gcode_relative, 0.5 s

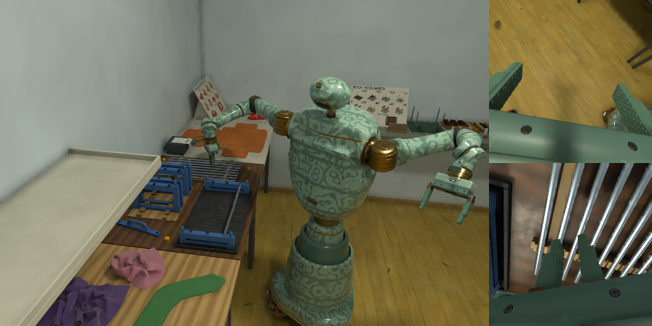R 228 -591 99, -4 6 -100, -43 -90 -4, 19. L 243 526 342, 63 0 -78, -18 -97 -15, 110. Base. Camera 1374 756 1004, -64 -62 -46, -70 71 2

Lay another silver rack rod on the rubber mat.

T1 G91 G1 X-55.2 Y-105.1 Z-17.8 A-2.2 B-1.3 C-18.8 S18.8
T2 G91 G1 X-0.3 Y-0.2 Z0.1
